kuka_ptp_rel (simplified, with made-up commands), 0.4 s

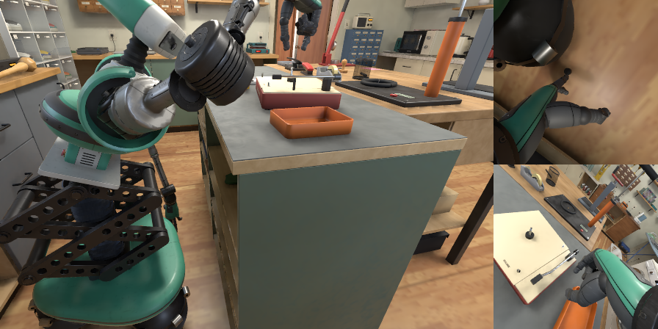R joints 157 56 -79 94 92 -103 40, 564 -255 1036, -1 1 -100, 100 -2 -1, 22, tips 15 21 125, 15 72 126, 7 44 74, -10 40 66, -21 39 59. L joints 37 38 -88 56 12 -27 -43, 257 368 122, 35 63 -69, 35 60 72, 96, tips 72 -20 111, 34 -145 94, 4 -124 122, -22 -146 96, -34 -69 109. Torso joints 23. Base. Camera 163 -838 1057, 37 80 -47, 91 -41 1

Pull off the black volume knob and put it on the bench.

R: GRIP(21.2)
L: PTP_REL {A1 -2.67, A2 -3.39, A3 1.89, A4 -3.32, A5 -6.48, A6 -0.77, A7 4.43}
L: SET_thumb({thumb_x -4.3, thumb_y 1.0, thumb_z 3.2})
